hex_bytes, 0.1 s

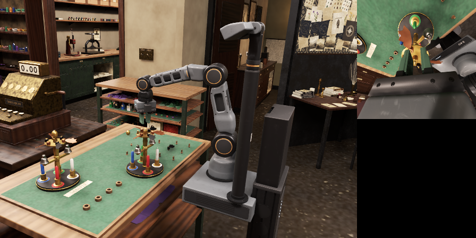R -147 471 1426, -1 100 2, 90 0 44, 20. Base. Camera 731, 1 30 95, 100 -4 0

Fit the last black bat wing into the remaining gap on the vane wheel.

8CF8A68407F17F2955B26800800800
